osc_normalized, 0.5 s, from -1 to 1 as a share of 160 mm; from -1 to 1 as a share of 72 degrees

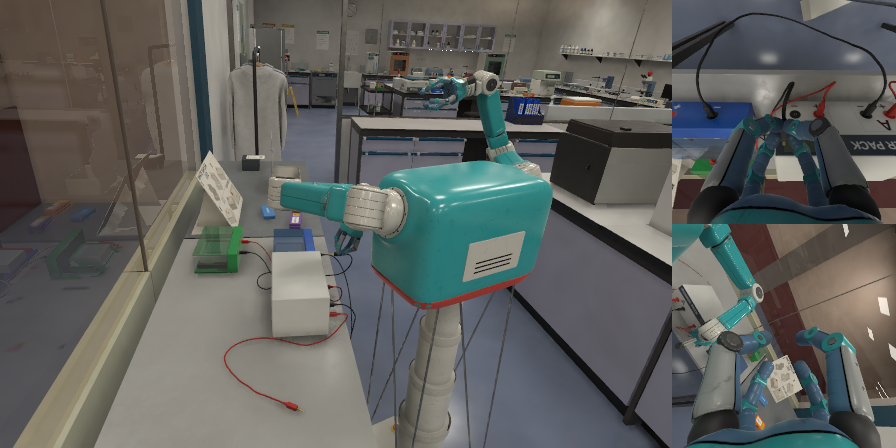R 339 -123 651, 13 97 -21, 95 -6 32, 39, tips 0 -27 123, 26 0 123, 0 26 123, -26 0 123. L 365 142 142, 11 30 -95, -89 -39 -22, 8, tips 0 8 121, 8 0 122, 0 -14 123, -13 0 124. Base. Camera -724 785 813, 79 -45 -41, -47 -88 5

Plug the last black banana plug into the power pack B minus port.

[0.000, 0.000, 0.000, 0.000, 0.000, 0.000, 0.37, 0.000, 0.000, 0.000, 0.000, 0.000, 0.000, 0.000, 0.000, 0.000, 0.000, 0.000, 0.000, -0.037, 0.022, -0.115, 0.000, 0.000, 0.000, 1.00, 0.000, 0.000, 0.000, 0.000, 0.000, 0.000, 0.000, 0.000, 0.000, 0.000, 0.000, 0.000, 0.000, 0.000, 0.000]
